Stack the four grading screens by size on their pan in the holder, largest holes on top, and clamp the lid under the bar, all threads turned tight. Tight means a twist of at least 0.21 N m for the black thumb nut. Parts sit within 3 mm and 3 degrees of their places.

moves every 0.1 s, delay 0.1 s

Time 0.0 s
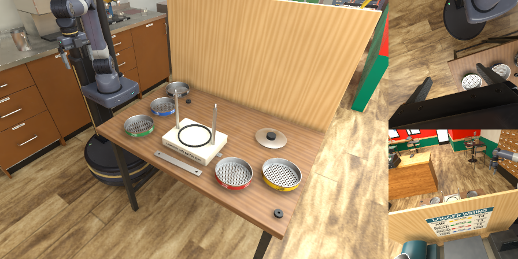C539 R370607504500600499559500580110e360554588

hold
R500498500
R500493500e500493500
R500487500e500486500
R500481500e500481500
R500476500e500480500
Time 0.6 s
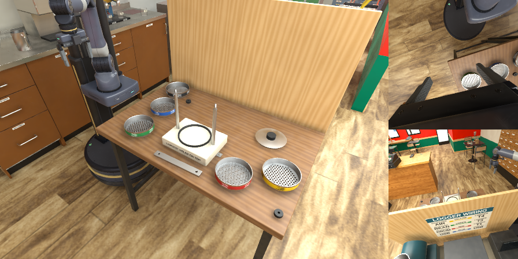C539 R370600504500600499559500580110e360549588

R500473500e500479500
R500477500e500479500
R500480500e500479500
R500480500e500479500
R500479500e500479500
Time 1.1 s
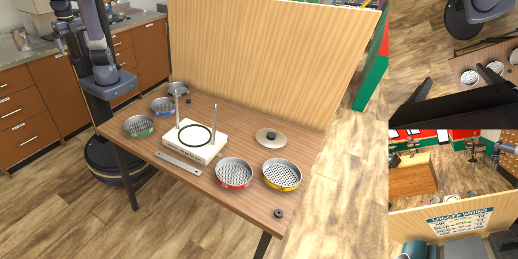C539 R370587504500600499559500580110e360538588

R500479500e500479500
R500479500e500479500
R500479500e500479500
R499480500e500480500
R499480500e500480500
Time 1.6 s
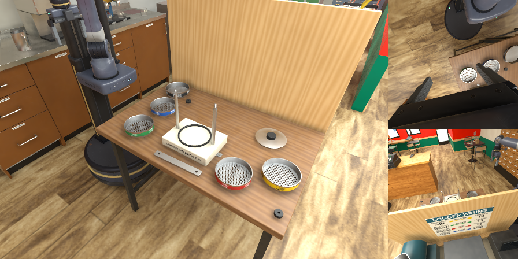C539 R370577504500600499559500580110e360527587

R500480500e500479500
R500481501e500479501
R500485501e500479501
R500491500e500486500
hold
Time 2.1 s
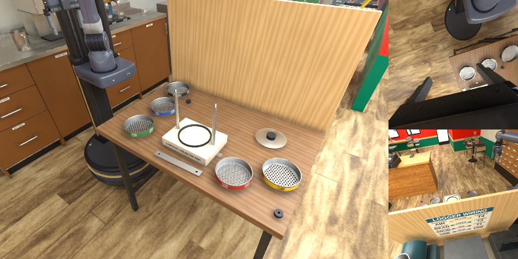C539 R370569504500600499559500580110e360516588

hold
hold
hold
hold
B500496501
B499487504
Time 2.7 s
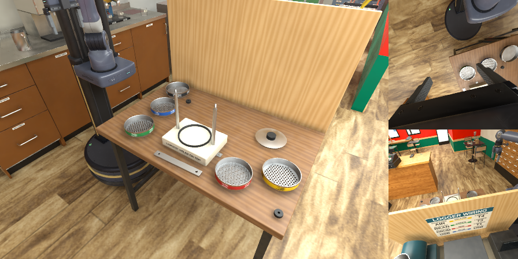C539 R370569504500600499559500581110e360516587

B498477508
B497468511
B496459514
B496451517
B495444519
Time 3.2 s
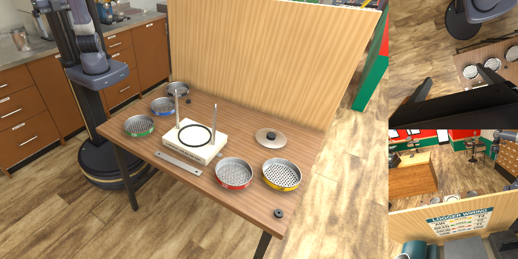C539 R362569491500600499556501583110e348516574

B495439520
B495436521
B495433523
B495431524
B495432523
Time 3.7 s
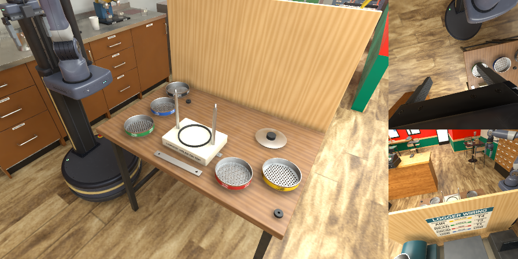C539 R348569465500600499549500587110e328516547

B495433522
B495437521
B495443520
B495449518
B496455515
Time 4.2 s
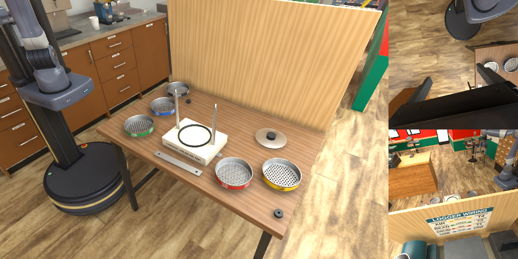C539 R338569441500600500542500591110e311516520

B497464512
B498473509
B498483506
B499492503
B501496504
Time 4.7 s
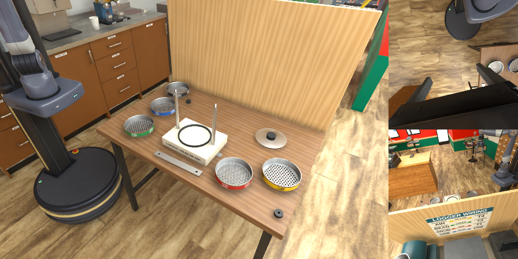C539 R334569430500600500539500592110e305516510

B502493510
B503486518
B505480525
B507474533
B508468541
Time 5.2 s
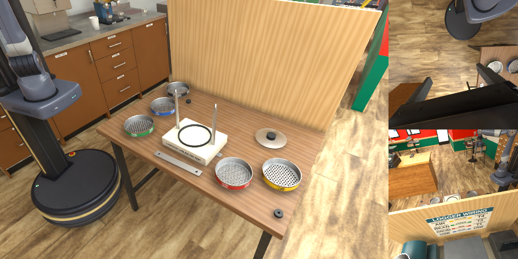C539 R340569426500600499532501595110e304516502

B509464547
B511459554
B513455559
B514450565
B515446570
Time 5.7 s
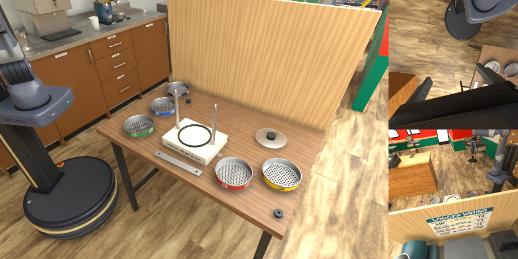C539 R358569414500600499509500600110e306516482

B516443574
B517441577
B518439580
B518438581
B519437584
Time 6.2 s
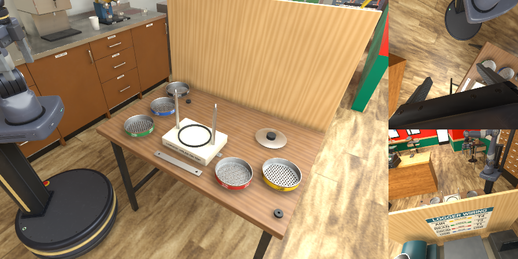C539 R382569405501600500482500598110e314516455

B519436585
B519436584
B519437582
B518439580
B518440579
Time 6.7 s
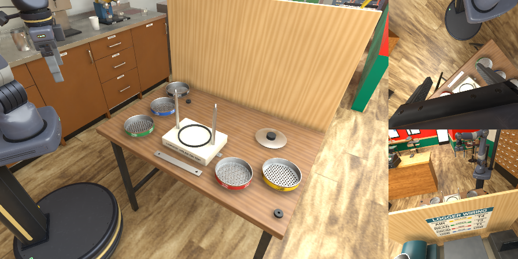C539 R412569404501600500453500588110e332516430

B517442576
B515446571
B514449567
B513454560
B512457555
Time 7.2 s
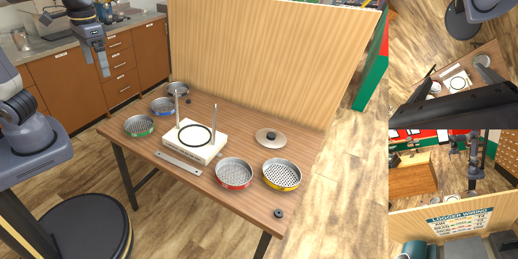C539 R436569409501600500431500573110e352516414

B510462549
B508467542
B506473535
B505478529
B504485520
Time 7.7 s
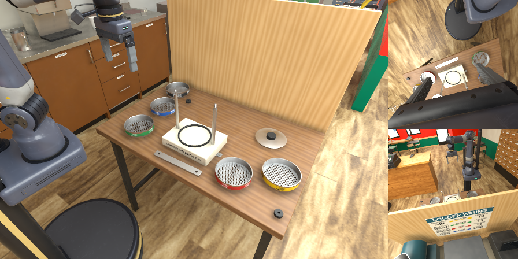C539 R450569416500600500421500561110e365516408

B503491512
B501496505
B503494501
B507485499
B513474499
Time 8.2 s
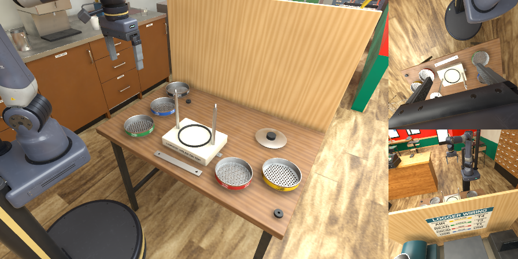C539 R453568416501600500420501560110e370516407

B518465500
B522458500
B525451500
B527445500
B529442500
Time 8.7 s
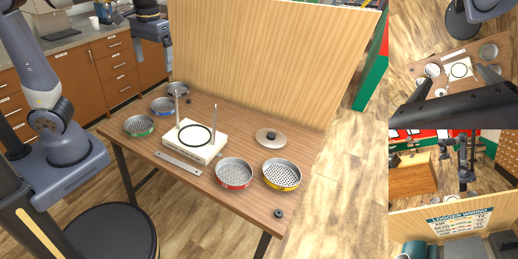C539 R480569412501600500420501560110e396516402

B530441500
B530441500
B529442500
B527447500
B524452500
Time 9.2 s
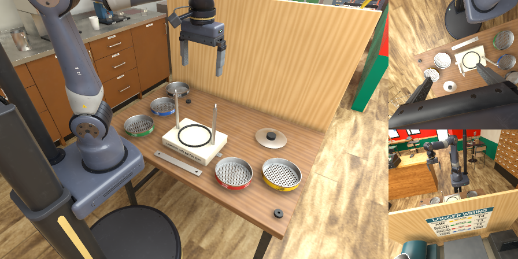C539 R515569405500600500420500560110e431516396

B520460500
B516468500
B512477500
B507487500
hold
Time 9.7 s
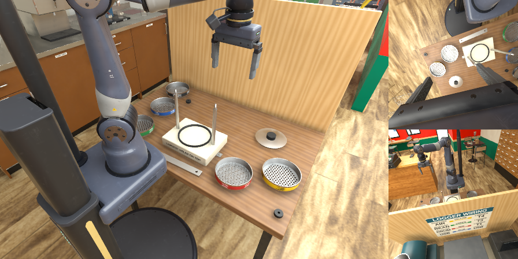C539 R532569402500600500420500560110e448516393

hold
hold
hold
hold
hold
R494505514500497500460
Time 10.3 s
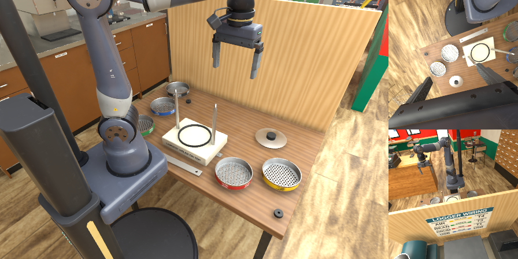C539 R531569402501600500420500560110e448516393

R488511529500494500460
R482516543500491500460
R480520552500488500460
R478523556500486500460
R477524557501484500460
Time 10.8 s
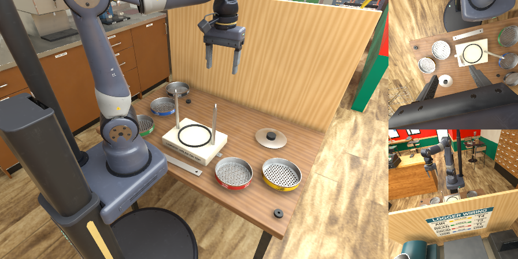C539 R521579429501600499409501541063e445516393

R477524557501483500460
R478524556501483501465
R478525556501482501500
R478525556501481500500
R478526556501480500500
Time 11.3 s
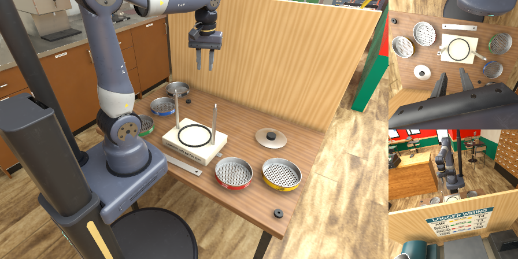C539 R510591456501600500401501513024e450517399

R478527556500479501500
R478527555500479501500
R478528556501479500500
R479529555501479500500
R479529555501478500500
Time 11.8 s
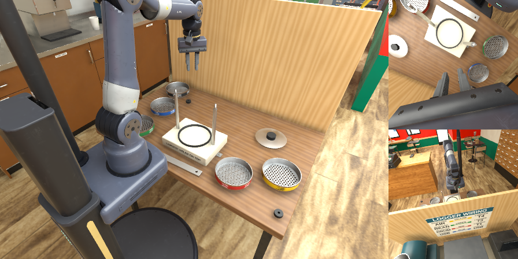C539 R498606486500600499403500474024e458521417

R480530554501479501500
R480531553501479501500
R480532553501479500500
R480532552501480500500
R480534551501480500500
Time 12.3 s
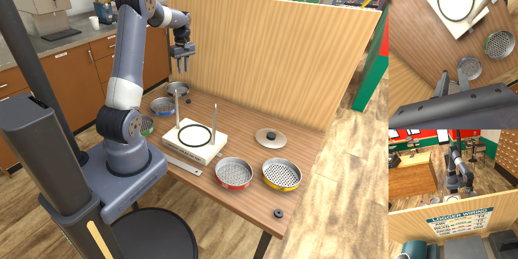C539 R485625518500600499423500437024e461533442

R481536550501481500500
R481538550501481501500
R482540548501482501500
R483543545501483500500
R484546542501484500500
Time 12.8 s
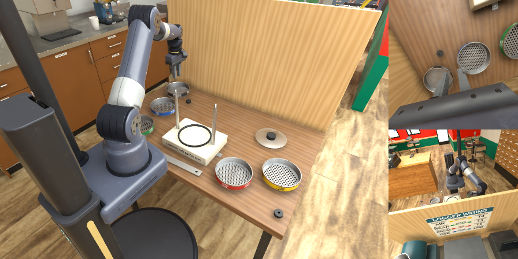C539 R475646544500600499448499415024e460555465

R487550537501485500500
R489551530501487500500
R493545519501490500500
R497535509501493500500
R501519503501496500500
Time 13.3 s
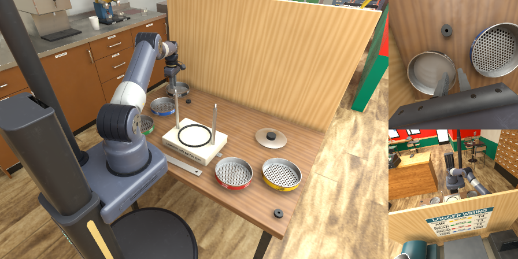C539 R470669556500600499465499406024e458579478

R501506501
hold
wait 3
R501499498
R501498497
hold
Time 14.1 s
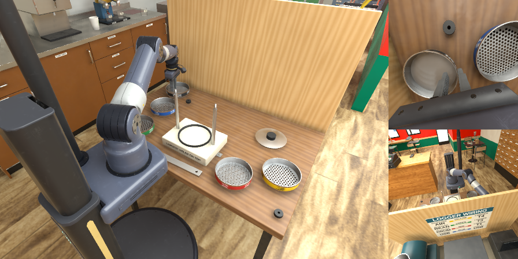C539 R471670556500600500466500406024e458580478

hold
hold
R497510497
R495520496
R495524497
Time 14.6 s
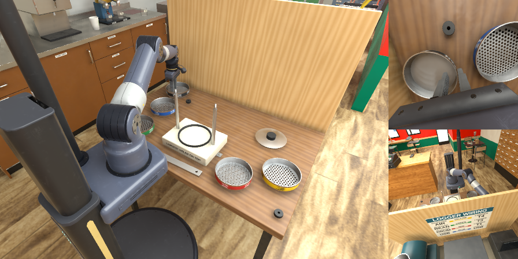C539 R469674555500600500466500406024e458581479

R498521498
R499513498
R500504498
hold
hold
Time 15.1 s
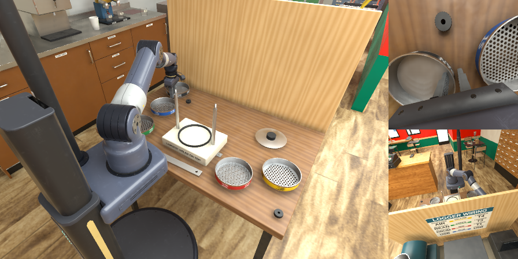C539 R469680555500600500466500406024e457585480

R500499499500500500476
hold
hold
hold
hold
hold
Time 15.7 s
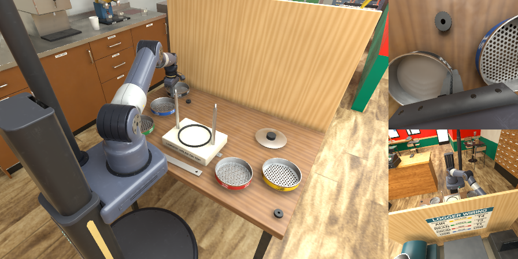C539 R469680555500600500466500406002e457584480

R501496499
R501483498
R501468495500501500500
R503453485501502500500
R506445473501502500500
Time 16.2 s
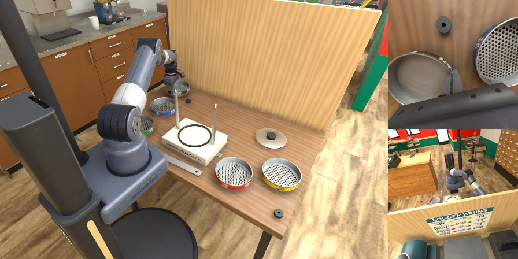C539 R469672553500600499465499406002e457575476

R508444464501502500500
R508449458500503500500
R509454453500503500500
R510457451500503500500
R511458449500504500500
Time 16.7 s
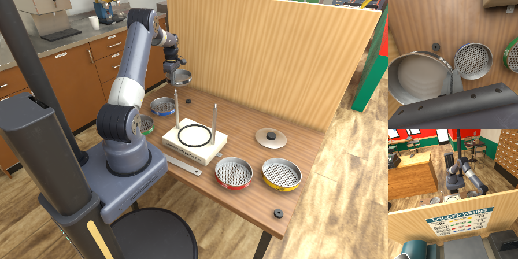C539 R473645532500600500460500408002e458545457

R511459447500504500500
R511462445500504500500
R511464444500504500500
R512465444500504500500
R512467443500503499500
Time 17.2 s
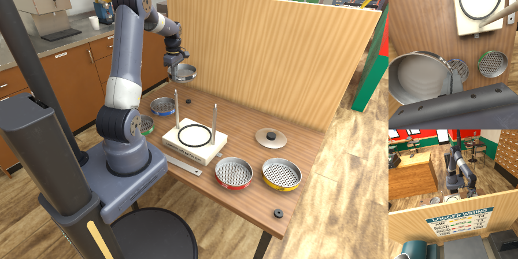C539 R479626504499600500454500411002e457526430

R512469442500503499500
R512471441500504500500
R512473441500504500500
R512476440500503500500
R513479438500503500500
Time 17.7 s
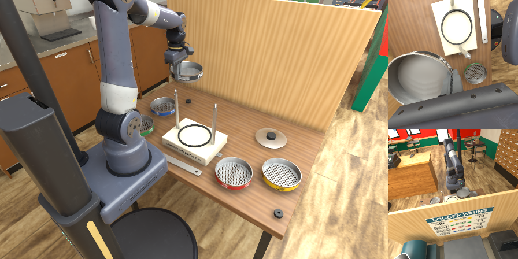C539 R486611473499600500448500415002e449517402

R513484438500503499500
R513492439500503499500
R512502443500503500500
R509517457
R506531474499501499500
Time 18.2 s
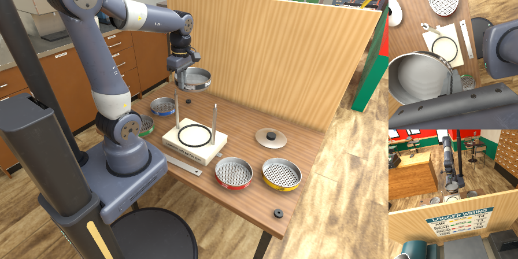C539 R492609440499600501443500418002e437517386

R503546488
R501556496
R500563499
R500563500
R500562500
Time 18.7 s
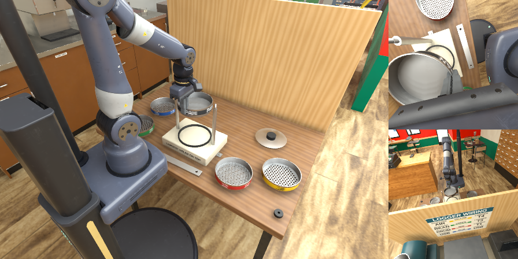C539 R493636437499600499443499418002e452517400

R500560500
R500549499
R500536499
R500518500
R500505500
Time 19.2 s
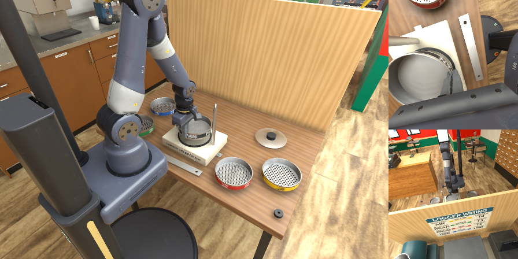C539 R493662437499600499443499418002e472525418

hold
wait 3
R500499500
R499499501
hold
R500499500501500499500
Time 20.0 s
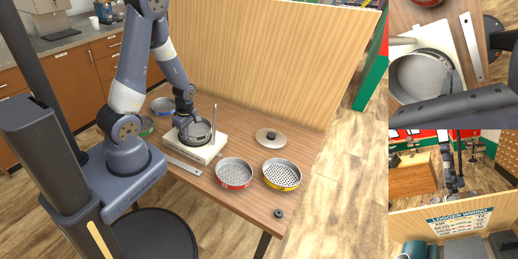C539 R493663437500600499443499418002e472525418

hold
R500499499501500500500
R500503499
R500508499
R500511499
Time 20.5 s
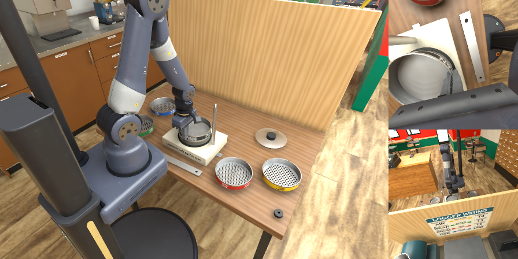C539 R493664437500600500443500418002e474526419

R500512499
R500509499
R500504500
hold
hold
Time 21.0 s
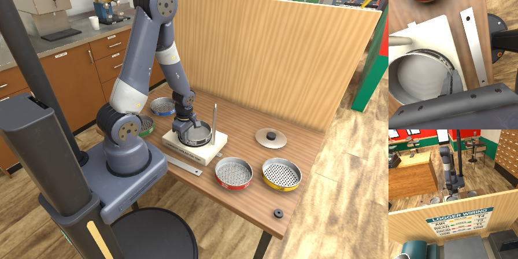C539 R493668437501600500443501418002e477528422

R499500500500500501520
hold
hold
hold
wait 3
R500500499
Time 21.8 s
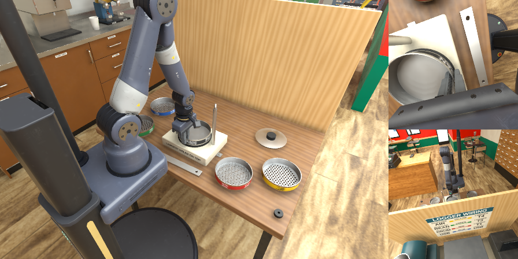C539 R493668437500600500443500418019e477528423

R500498499
R500486500
R501473498
R507469491
R514473481500500500505
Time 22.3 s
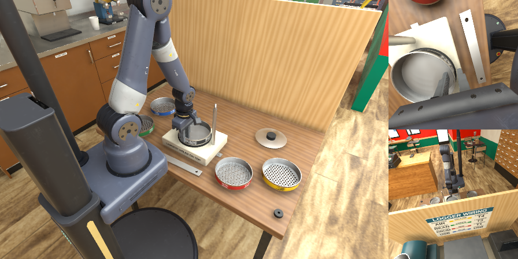C539 R493661436500600500443500418022e470523414

R525482467
R535490456500500500497
R540497449
R540503448
R541509448
